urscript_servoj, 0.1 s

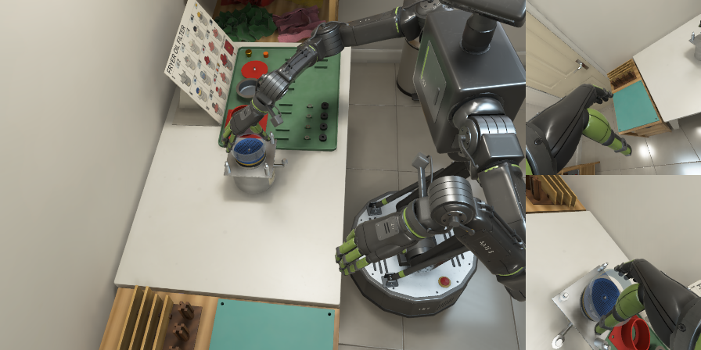R joints 66 19 -65 82 38 -76 46, 602 -45 942, -1 0 -100, 99 16 -1, 96, tips 15 -17 121, 22 109 123, 4 107 125, -12 104 122, -28 101 104. L joints 7 84 43 107 89 -104 13, 347 478 1217, 0 0 -100, -100 0 0, 96, tips 15 12 123, 21 -106 124, 4 -106 125, -13 -107 122, -28 -104 102. Torso joints 447. Base. Camera 501 878 2087, 4 -57 -82, -99 6 -9
servoj([1.1458, 0.3328, -1.1345, 1.4324, 0.6712, -1.3236, 0.8093]) # right
rq_move(0) # right
set_thumb([0.015, -0.017, 0.121]) # right
set_index([0.022, 0.109, 0.123]) # right
set_middle([0.004, 0.107, 0.125]) # right
set_ring([-0.012, 0.104, 0.122]) # right
set_little([-0.028, 0.101, 0.104]) # right
servoj([0.1182, 1.4727, 0.7520, 1.8608, 1.5524, -1.8070, 0.2286]) # left
rq_move(0) # left
set_thumb([0.015, 0.012, 0.123]) # left
set_index([0.021, -0.106, 0.124]) # left
set_middle([0.004, -0.106, 0.125]) # left
set_ring([-0.013, -0.107, 0.122]) # left
set_little([-0.028, -0.104, 0.102]) # left
set_torso([0.447])
set_base([0.000, 0.000, 0.0000])

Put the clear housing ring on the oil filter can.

servoj([1.1455, 0.3340, -1.1340, 1.4341, 0.6715, -1.3232, 0.8092]) # right
rq_move(4) # right
set_thumb([0.015, -0.005, 0.125]) # right
set_index([0.021, 0.105, 0.125]) # right
set_middle([0.005, 0.104, 0.126]) # right
set_ring([-0.012, 0.102, 0.122]) # right
set_base([0.000, 0.000, -0.0002])
